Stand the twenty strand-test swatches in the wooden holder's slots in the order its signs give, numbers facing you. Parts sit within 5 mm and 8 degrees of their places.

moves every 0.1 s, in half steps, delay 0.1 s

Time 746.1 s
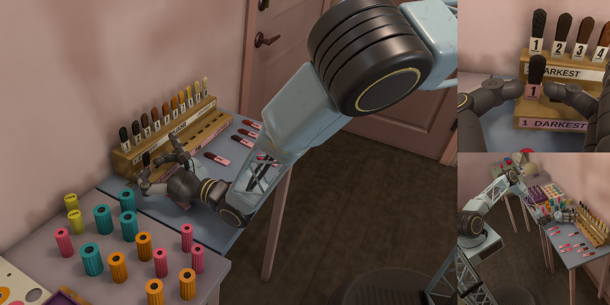C537 R458646430417512554553492584024t500475658i530608670m500523661r470608670e545530354

R544484510477502472500i500511491r500512491e502396518
R555486522475502469500t500501500i500511491r500509493
R563488531474502467500i500508493
R570490546474504467500i500506495r500502498
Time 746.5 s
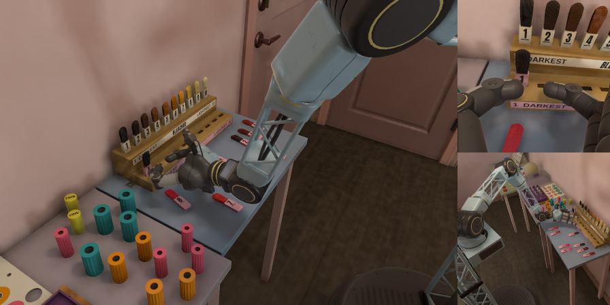C537 R468644433422537551553495585024t500475658i530616665m500523661r470623659e545508362

R576494556474504467500r500502498
R579498561476504466500
R579502563476504466500i500505496r500504497e511418609
R575504566476504466500i500505496e515426616
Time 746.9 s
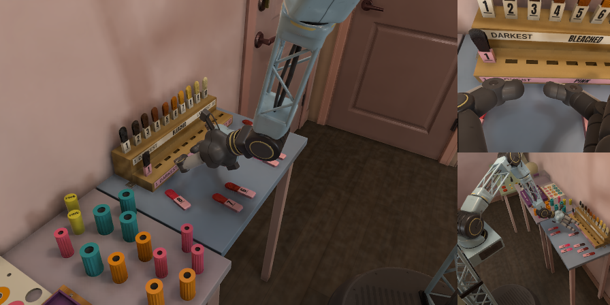C537 R485644444436563544555498583024t500476658i530617663m500523661r470622659e546488382

R573508565477504467500i500505496r500502498e519434626
R565510565478504469500i500505495e523446625
R560512564476504470500e525458617
R554512562478504469500i500504496
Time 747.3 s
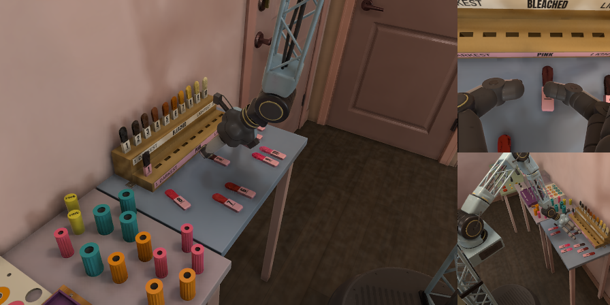C537 R500646456453581534557499582024t500476658i530621660m500523661r470625657e550477406

R549514561479504471500
R546516563480504472500
R542516566480504472500
R538514563482504471500i500505496
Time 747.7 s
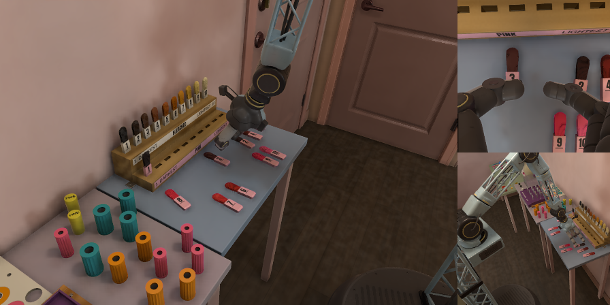C537 R509649467470592524560499580024t500476658i530621660m500523661r470625657e555474425

R535516561481504470500
R530516557478504466500i500503497
R521514548479506468500
R514512536482504471500
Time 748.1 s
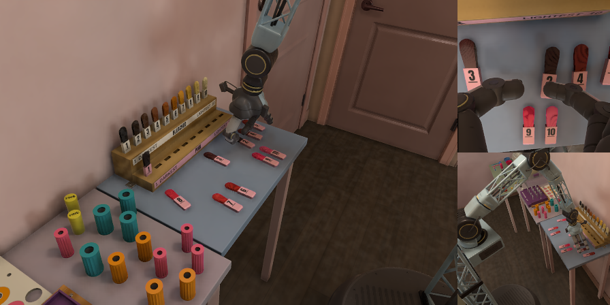C537 R518653481495599509562496578024t500476658i530625656m500523661r470625657e563479451

R507508519486504478500e509534547
R504504509490502485500e505524530
Re501512513
hold
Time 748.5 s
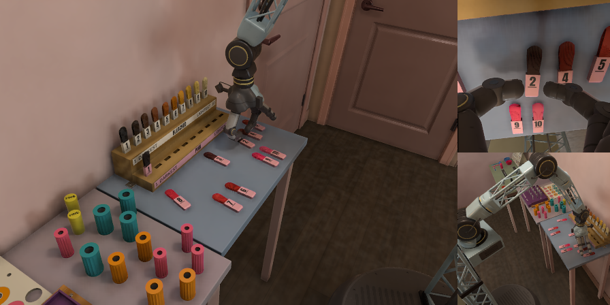C537 R520654485509600500563494577024t500476658i530625656m500523661r470625657e564484458

hold
hold
R500512500500502500500
R499522498
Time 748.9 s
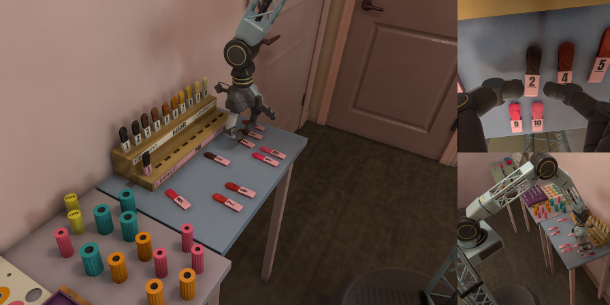C537 R520654484509600500563494577024t500476658i530625656m500523661r470625657e564485458

R499526498
R498522501
R500518500
R500514500
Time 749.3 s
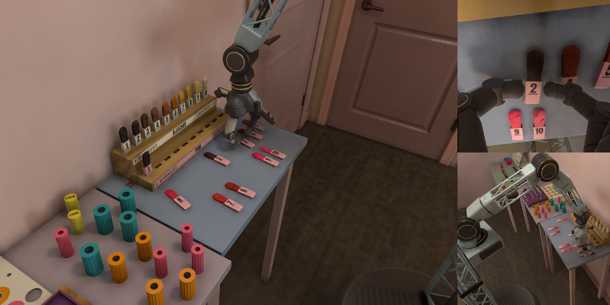C537 R520659484509600500564494577024t500476658i530625656m500523661r470625657e562489458

R500506500
hold
hold
Rt500503500m500496499
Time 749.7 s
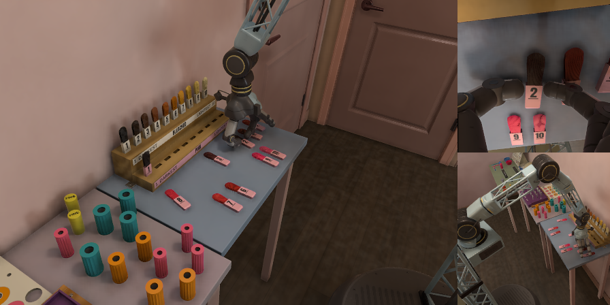C537 R520661484509600500564494577023t500476658i530625656m500523661r470625657e562489458

R500500500502500499500t500505500m500494499
hold
R499498498503500498500t500504500m500495500
R499498498503500498500t500499499i500499501m500499499
R499500498502500496500t500500499i500496504m500496498r500496503
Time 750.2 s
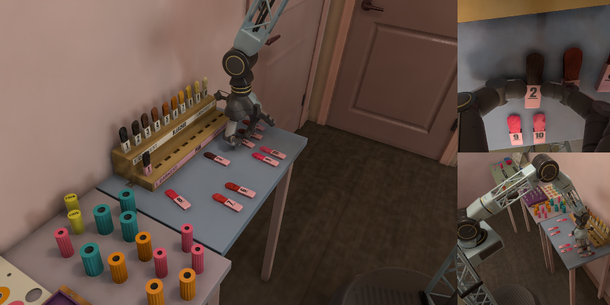C537 R520660484510599502563492577015t500479658i530625656m500518661r470625657e561489456

R500498500502500496500t500501498i500493506m500495497r500493506
R500496500503500498500t500503498i500493506m500494497r500493506
Rt500504498i500492506m500494497r500492506
R501494497504498502500t500505498i500492506m500493497r500492506
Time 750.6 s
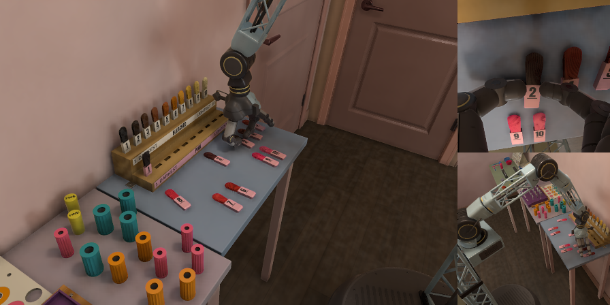C537 R520660484512599503563490577015t500479657i530619662m500517660r470618662e559489454

R501490497505498508500i500492506r500492506
R497486492508496516500i500492505r500492505
R493482485512496523500i500492505m500492497r500492505
R486476478516494528500i500492505r500492505
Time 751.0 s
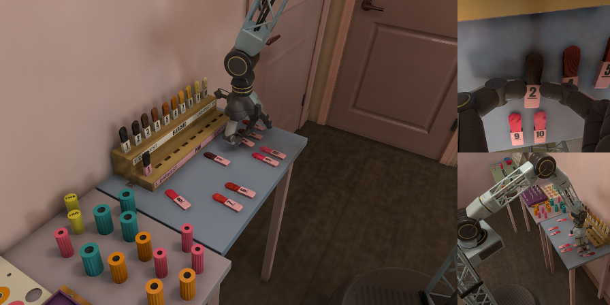C537 R519658483506600507563491577015t500479658i530610668m500517660r470610669e560485451

R476470466518494531500i500492505r500492505
R467468460519494530500
R459470450519494530500
R451468446519494530500
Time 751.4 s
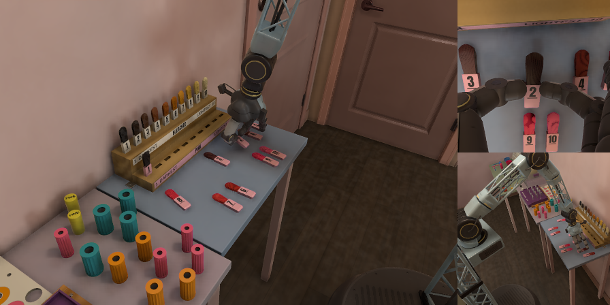C537 R513652476481596521560495579015t500479658i530600674m500517660r470600675e556476431

R448468448519494530500
R441470450519494530500
R438474452519496530500e472524371
R438478452521496532500
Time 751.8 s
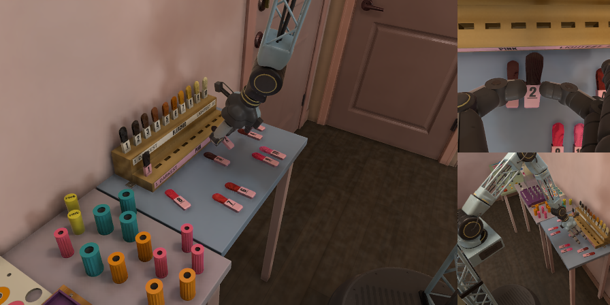C537 R500645466459586532558497582015t500479658i530599675m500517660r470599675e550477407

R435480451522494531500
R436484453522496531500
R436490453522496531500
R435498451522496531500e486580385
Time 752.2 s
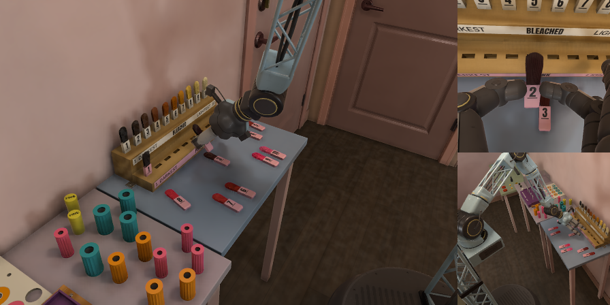C537 R487640456441569541555498583015t500479658i530599675m500517660r470599675e547487383

R434502452522496531500
R436504453522496531500
R440506458522498531500
R443510463522498531500e500610422
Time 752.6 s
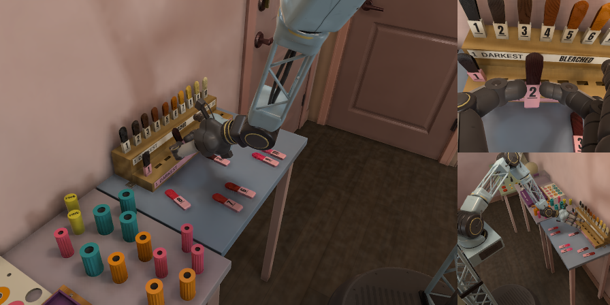C537 R472639446426547548553496585015t500479658i530599675m500517660r470599675e545505363

R451512468522498531500
R462514474522498531500
R474512486521498529500
R482512495519498526500
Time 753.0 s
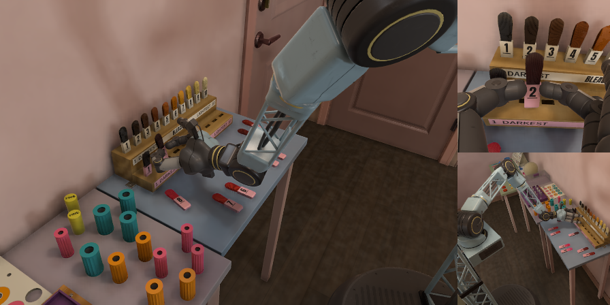C537 R462640440418522553553494585015t500479658i530599675m500517660r470599675e546526352

R489510498515498519500
R496508500510500512500
R499504503504500507500
hold
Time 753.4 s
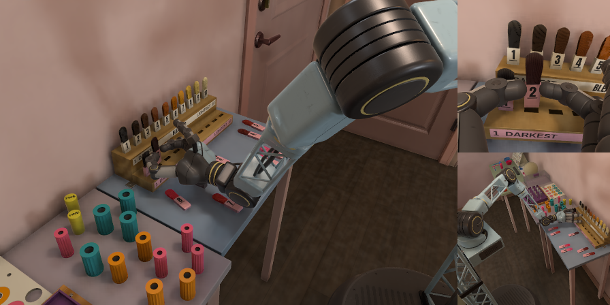C537 R460641440416507553553492585015t500479658i530599675m500517660r470599675e546536351

hold
hold
R498508501500506500500
R497514502501510502500
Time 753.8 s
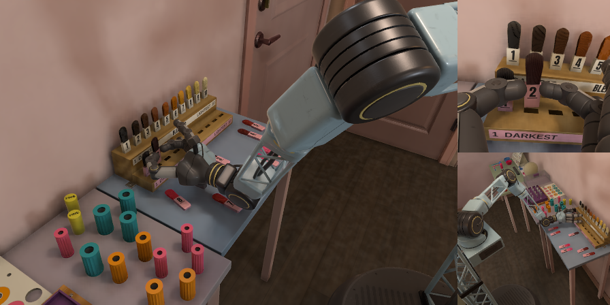C537 R460642440416506553553493584015t500479658i530599675m500517660r470599675e546537351

R498518501
R501518502e502516499
R501512502e502516496
R501510502502500499500
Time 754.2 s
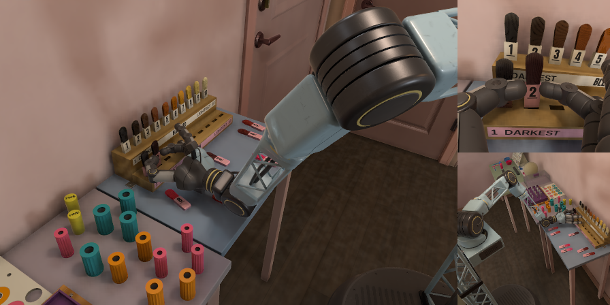C537 R460645440418506557556493582015t500479658i530599675m500517660r470599675e546541351

R503510501
R503508501m500492495
R501504502
hold
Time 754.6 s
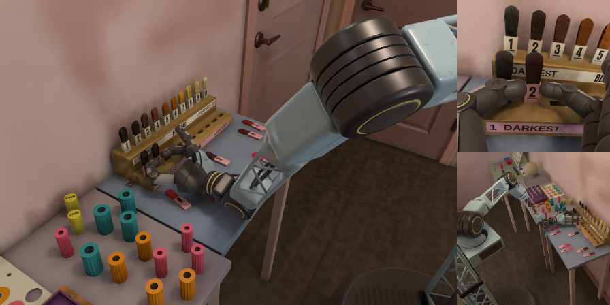C537 R460647440418505557556492582015t500479658i530599675m500517660r470599675e546542351

hold
Rt500502499m500496498
R503500501500498500500t500501500m500500501
Rt500499500m500501500
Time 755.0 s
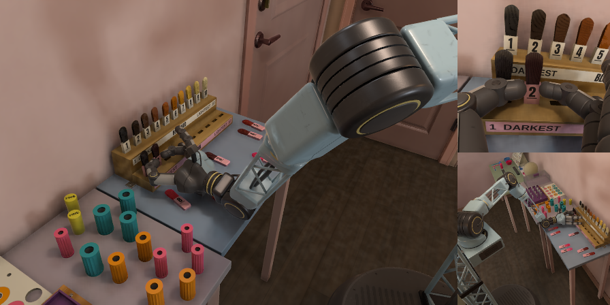C537 R461647440418506556556491582015t500478658i530599675m500517660r470599675e546542351

hold
Rt500498500m500502500
Rt500498500m500502500
Rt500497500m500504500
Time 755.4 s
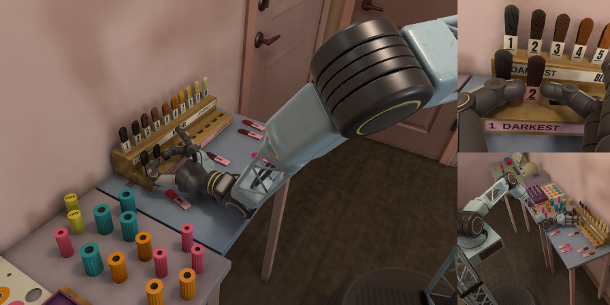C537 R461647440417506556556491583018t500477658i530599675m500518660r470599675e546542351

Rm500503500
R502500499499500498500
R505498497498500497500
R511494495492500491500
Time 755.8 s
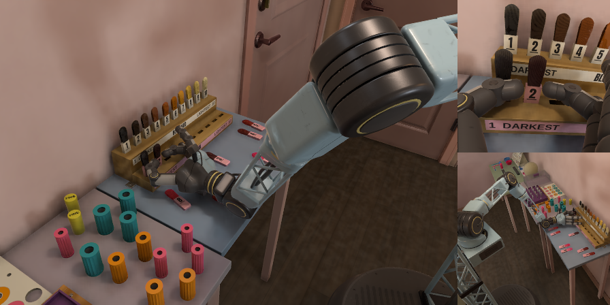C537 R461647440418507556556491583023t500475658i530599675m500521660r470599675e546541351

R517492494488500484500i500502499r500502499
R526486495483500478500i500509494m500501500r500510494
R531484497479500471500i500514491r500515491
R535484503477502467500t500501500i500515490r500519487
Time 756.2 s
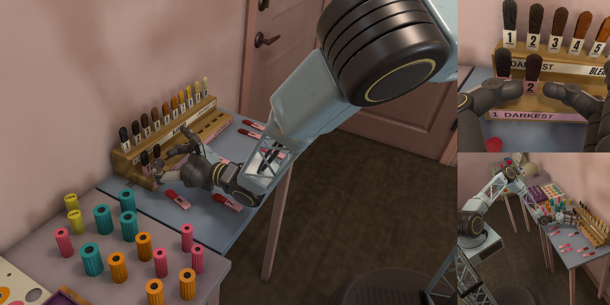C537 R466645439420526554554493584024t500475658i530607670m500522660r470607670e546524352

R540488510477502467500i500516489r500512491e500390538
R545492514477500467500i500512491r500510492e501398549
R548494519477502465500r500508493
R547496522477502465500i500504497r500509492
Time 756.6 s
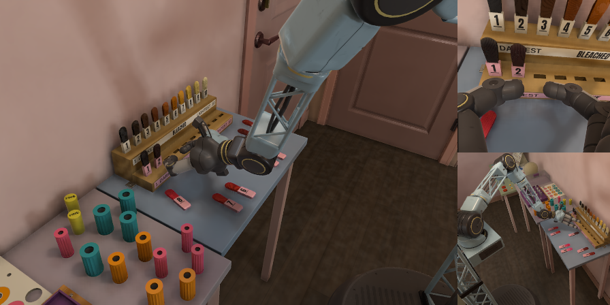C537 R476644441430553549554494584023t500476658i530623658m500522660r470620661e546503362

R546500523476502466500r500505496
R545504526476502466500
R545506526476502466500
R542510528476500466500
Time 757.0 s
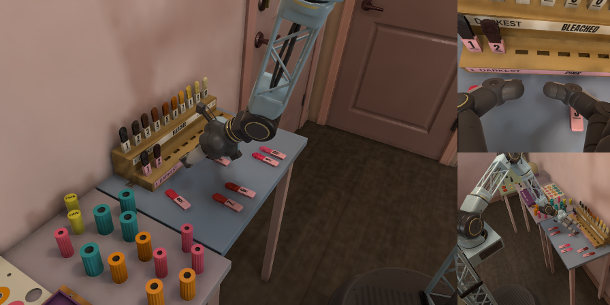C537 R486645445446575539554495584023t500476658i530624657m500522660r470624657e547486381

R537514531476500466500
R532516534476502466500
R529516534476502466500
R527516535477502465500
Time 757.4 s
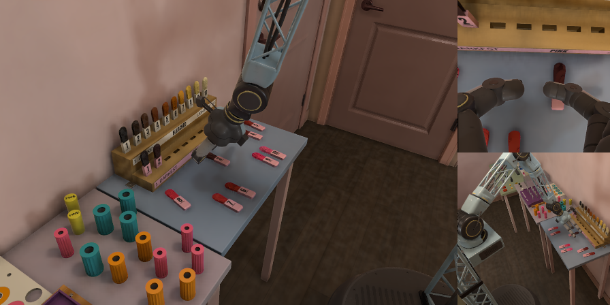C537 R494649451467591525554496584023t500476658i530624657m500522660r470625657e550478406

R521516536477502465500
R516518532476502466500
R512518530476502466500
R507514526478502469500e507536586
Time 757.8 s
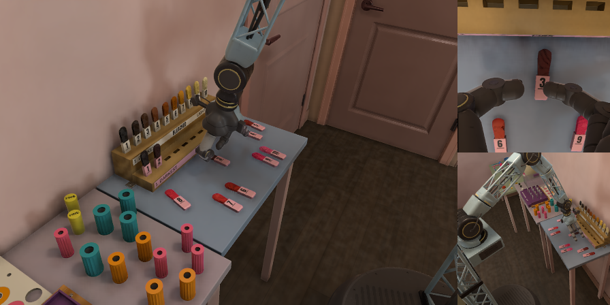C537 R499652457491599510555496584023t500476658i530624657m500522660r470625657e553480427

R503512519480502472500e503540567
R500506512486502478500e499534543
R500504504491500487500
R500502500496500493500
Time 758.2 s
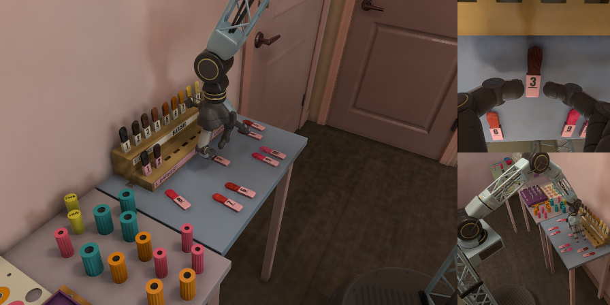C537 R499654460507600500555496584023t500476658i530624657m500522660r470625657e553487437

hold
hold
hold
R500510500
R500520500
